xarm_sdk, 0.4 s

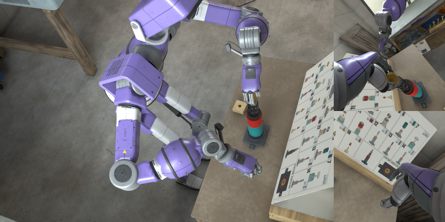R 471 -292 185, 0 0 -100, 100 0 0, 43, tips 15 7 124, 15 86 125, 7 44 75, -10 40 66. L 433 -55 293, 11 -1 -99, -18 98 -3, 27, tips 17 -23 124, 24 -65 125, 6 -65 126, -10 -43 56. Base. Camera 709 -817 1527, -38 42 -82, 91 35 -23
right.set_servo_cartesian([471.5, -292.3, 185.0, 179.8, 0.0, 90.1])
right.set_gripper_position(380)
right.move_thumb(15.1, 6.9, 123.9)
right.move_index(15.4, 85.9, 125.0)
right.move_middle(6.5, 43.7, 74.5)
right.move_ring(-9.7, 40.0, 65.6)
left.set_servo_cartesian([432.6, -55.2, 292.7, -178.3, 5.8, -169.6])
left.set_gripper_position(237)
left.move_thumb(16.5, -23.1, 124.3)
left.move_index(24.1, -65.0, 125.4)
left.move_middle(6.5, -64.7, 126.0)
left.move_ring(-10.4, -43.2, 55.9)
base.move(0.0, 0.0, 0.0)

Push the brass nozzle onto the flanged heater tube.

right.set_gripper_position(384)
right.move_thumb(14.3, 6.6, 123.9)
right.move_index(15.7, 86.2, 125.6)
right.move_middle(6.6, 43.7, 73.7)
right.move_ring(-9.9, 40.8, 65.0)
left.set_servo_cartesian([432.6, -55.2, 283.4, -178.3, 5.8, -170.1])
left.set_gripper_position(106)
left.move_thumb(19.4, -59.5, 110.4)
left.move_index(21.0, -47.1, 119.1)
left.move_middle(5.5, -46.0, 118.3)
left.move_ring(-10.4, -43.3, 56.0)
base.move(-0.1, 0.2, 0.0)
